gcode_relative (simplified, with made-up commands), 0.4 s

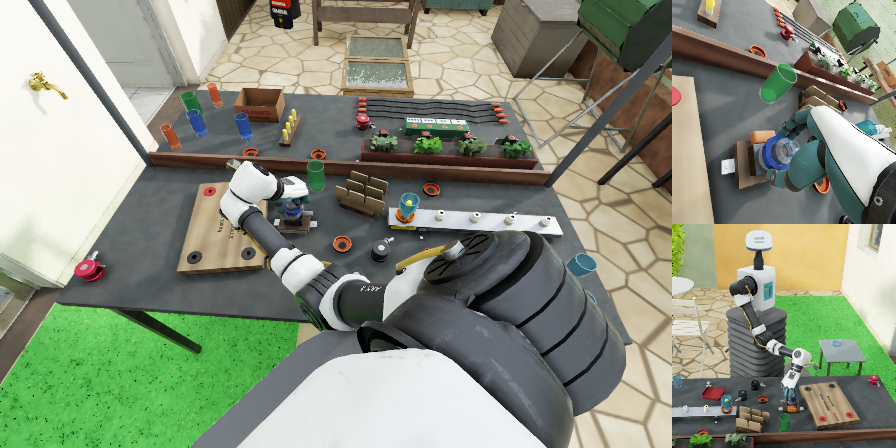R 519 -319 889, 0 0 -100, 13 -99 0, 49, tips 15 14 125, 24 78 125, 7 78 125, -9 40 66, -21 39 59. Base. Head -43 54. Camera 46 -53 1530, 43 -40 -81, -68 -73 0

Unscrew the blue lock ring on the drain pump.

G91 G1 X-0.2 Y-0.9 Z0.8 A0.2 B0.2 C33.2 S32.2
M100 (thumb) 0.8 11.9 -2.5
M100 (index) -0.7 -8.8 -1.7
M100 (middle) -1.0 -8.0 -1.6
M100 (ring) -0.3 -0.1 -4.9
M100 (little) 0.9 0.0 -2.3
